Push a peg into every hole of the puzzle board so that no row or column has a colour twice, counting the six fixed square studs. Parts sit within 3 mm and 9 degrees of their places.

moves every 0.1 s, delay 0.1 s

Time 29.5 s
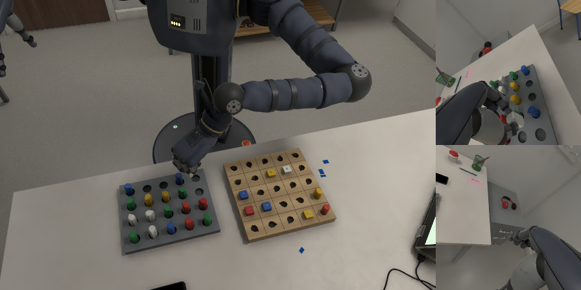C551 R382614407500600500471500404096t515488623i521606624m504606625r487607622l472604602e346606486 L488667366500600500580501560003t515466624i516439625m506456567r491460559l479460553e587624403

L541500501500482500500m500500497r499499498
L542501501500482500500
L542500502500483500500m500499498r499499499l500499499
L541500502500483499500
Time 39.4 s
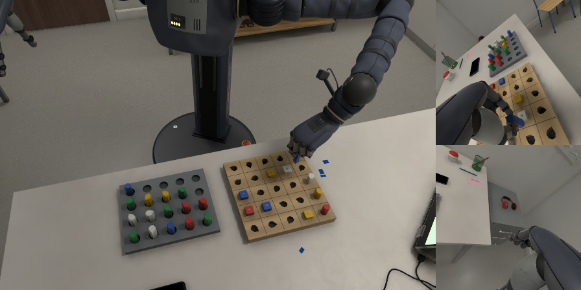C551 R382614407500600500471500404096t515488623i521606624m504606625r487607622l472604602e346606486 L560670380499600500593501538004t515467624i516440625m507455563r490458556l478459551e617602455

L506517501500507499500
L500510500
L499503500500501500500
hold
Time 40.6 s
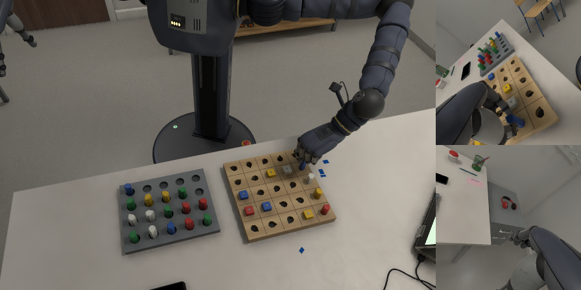C551 R382614407500600500471500404096t515488623i521606624m504606625r487607622l472604602e346606486 L563678381498600498595503530004t515467624i516440625m507455563r490458556l478459551e617603454

hold
hold
L500503500
L500506500
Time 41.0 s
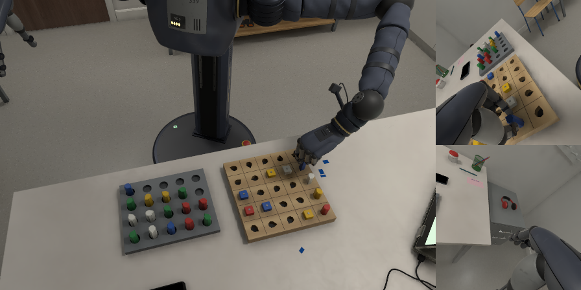C551 R382614407500600500471500404096t515488623i521606624m504606625r487607622l472604602e346606486 L563678381497600497595503530004t515467624i516440625m507455563r490458556l478459551e617603454

L500506500
L500505500
hold
hold
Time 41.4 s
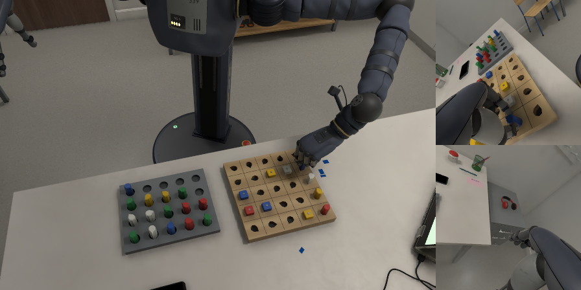C551 R382614407500600500471500404096t515488623i521606624m504606625r487607622l472604602e346606486 L563681381497600498595503530004t515467624i516440625m507455563r490458556l478459551e617603453

hold
Lt501494498i501507498
L500499501t500501500i500501500
L500498501t500502500i500499500
L500496500t500502500i500497500
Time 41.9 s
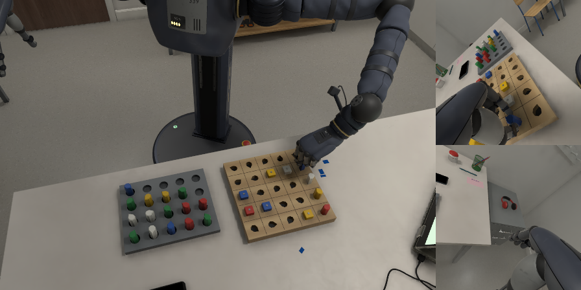C551 R382614407500600500471500404096t515488623i521606624m504606625r487607622l472604602e346606486 L563681381498600498595503530006t515469624i515439626m507455563r490458556l478459551e617603453

L498487498501501499500t500503500i500496500
L494479496503502498500t500507500i500491500m500500502r500501502l500501501
L482479489502504498500m500503504r501503503l501503503
L470484481501506499500m499502507r500501506l501502505
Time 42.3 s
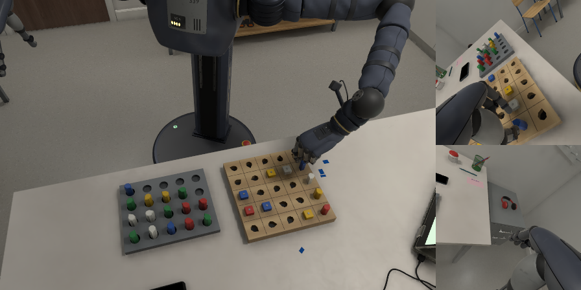C551 R382614407500600500471500404096t515488623i521606624m504606625r487607622l472604602e346606486 L560673379500600500596500527016t515475624i515431625m507456565r490459558l478460552e617604450

L461492475500507500500t500502500m499501507r500500504
L456498472500507500500m500499506r500501503l500500502
L454500472500506500500m500500502r500500502l500500502
L454500472500506500500m500500502r500500502
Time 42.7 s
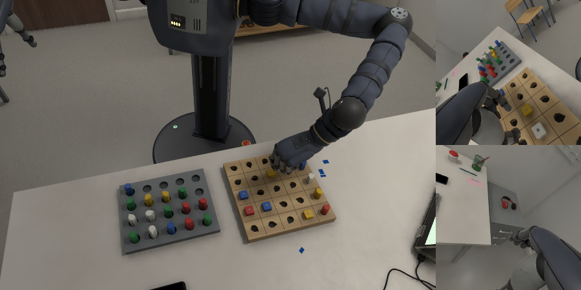C551 R382614407500600500471500404096t515488623i521606624m504606625r487607622l472604602e346606486 L542671367500600501599500517018t515477624i516429625m506457572r490460563l478461556e611612432

L455499472499506500500m500499502r500500502e473514454
L454499472499506500500m500499502r500500502l501500502
L454500472499507500500r500500502
L454500472500507500500
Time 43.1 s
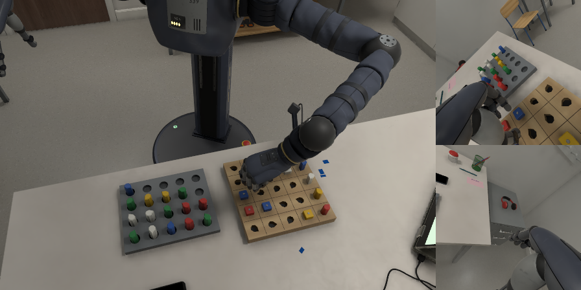C551 R382614407500600500471500404096t515488623i521606624m504606625r487607622l472604602e346606486 L524671356500600500600500508019t515477624i516429625m506457574r490460565l479461558e602616417

L455500472500506500500l500500501
L456501472499506500500
L460505475499506500500e458505471
L465508479499506500500e462505478
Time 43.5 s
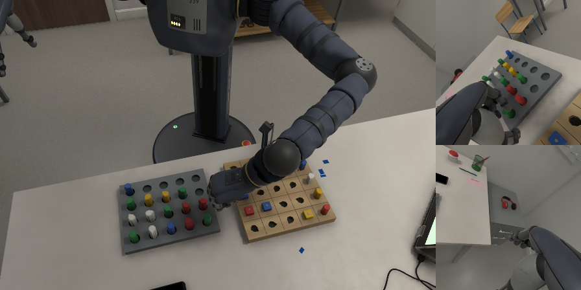C551 R382614407500600500471500404096t515488623i521606624m504606625r487607622l472604602e346606486 L503672343500600501600500497019t515477624i516429625m506457574r490460566l479461560e579621397

L476512486499505500500e472506486
L488514493e484507493
L496509497500501501500e494504498
L499503499
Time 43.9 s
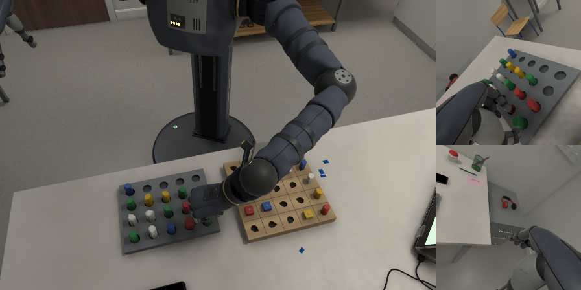C551 R382614407500600500471500404096t515488623i521606624m504606625r487607622l472604602e346606486 L496677338500600501600500492019t515477624i516429625m506457574r490460566l479461560e570624392

hold
hold
L500506500499500499500t500497500i499504500
L501511500t500496500i499505500
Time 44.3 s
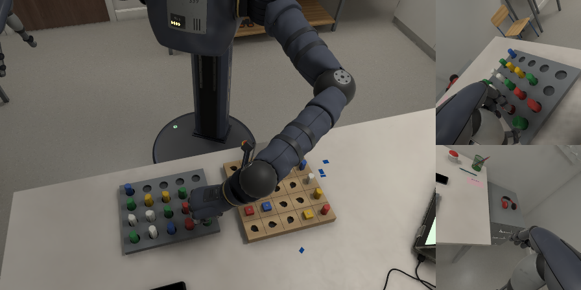C551 R382614407500600500471500404096t515488623i521606624m504606625r487607622l472604602e346606486 L495678338500600500600500492018t515476624i515430626m506457574r490460566l479461560e570624392

L501512500i500505500
L500509500t500497501i500506500
L499505500t500497501i501506500
Lt500496500i501506500
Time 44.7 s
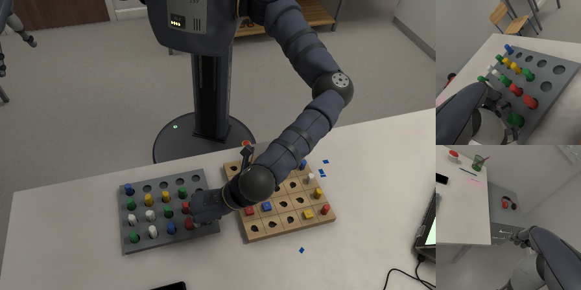C551 R382614407500600500471500404096t515488623i521606624m504606625r487607622l472604602e346606486 L496682338500600500600500492011t515472625i515436626m506457574r490460566l479461560e570626393

Lt500494500i501506500
Lt500494500i500506500
Lt500497499i500503499
L501498500t501492497i501508497m500500498r500500498l500499499
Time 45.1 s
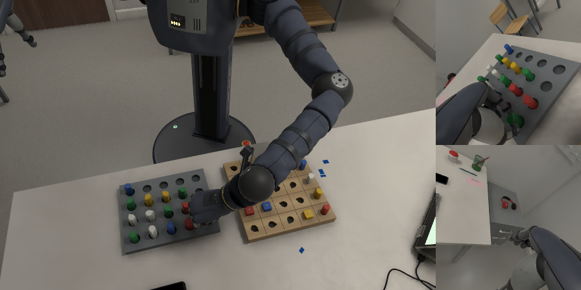C551 R382614407500600500471500404096t515488623i521606624m504606625r487607622l472604602e346606486 L495682338500600500600500492006t515469625i515440626m506456574r490460566l479461560e570626393

L501488500500498500500t501487495i502513494m500500497r500500497l501500497
L502476501500496500500t501485495i502514494m500500497r500500497l501500497
L508468508500494500500i502514495m500500497r500500497l501500497
L517468515500492500500m500500497r500500497l501500497
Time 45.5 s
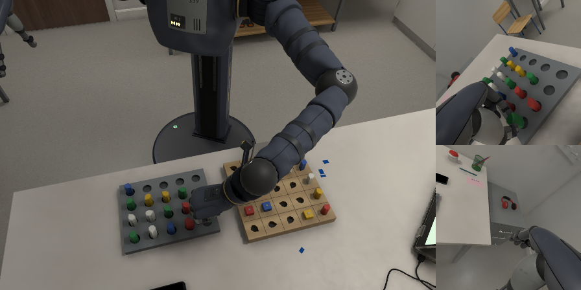C551 R382614407500600500471500404096t515488623i521606624m504606625r487607622l472604602e346606486 L497674340500600500600500497004t515468624i516442625m506456571r490460563l479461556e574622394

L529477524500490500500m500500497r500500497e541485523
L538488531500490500500m500500497r500500497l500500498e547486531
L542496534500490500500
L542499534501490501500m500500497r500499498l500499498
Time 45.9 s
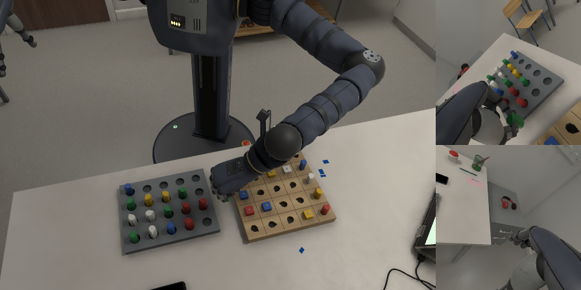C551 R382614407500600500471500404096t515488623i521606624m504606625r487607622l472604602e346606486 L510667350501600499599499511004t515468624i516441625m507456568r490460559l479461554e588617402

L541500534501491501500
L541500534501491500500m500500497r500499498
L542500534500490500500t502486496l500499499
L542500534500490500500
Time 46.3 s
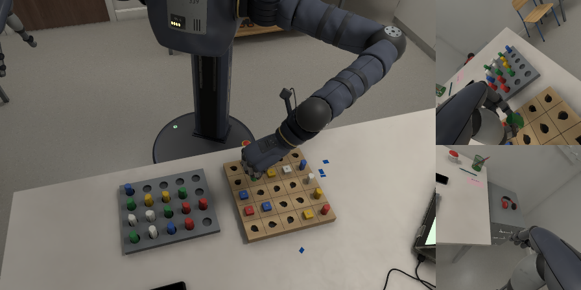C551 R382614407500600500471500404096t515488623i521606624m504606625r487607622l472604602e346606486 L530667367500600499596500527004t515468624i516441625m507456564r491459557l479460552e609612428

L542500534501491500500m500499498r499499499
L541501534501491500500
L541501534501490500500r499498499l500499499
L540503533501490500500e508483555
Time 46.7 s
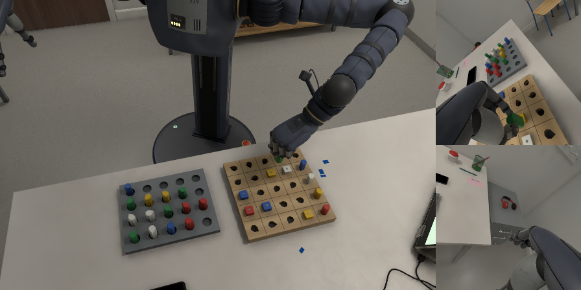C551 R382614407500600500471500404096t515488623i521606624m504606625r487607622l472604602e346606486 L546667380500600499592500539005t515468624i516441625m507455562r490459556l479459551e616606446

L534509528500491500500
L527516522500491500500
L516519512501493499500
L505518504501496499500
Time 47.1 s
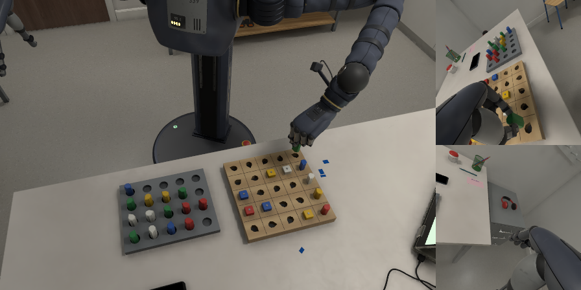C551 R382614407500600500471500404096t515488623i521606624m504606625r487607622l472604602e346606486 L560673392500600499585500553005t515468624i516441625m507455562r490457556l478458551e618599468

L500511500500498500500
L500504500500499500500
hold
hold
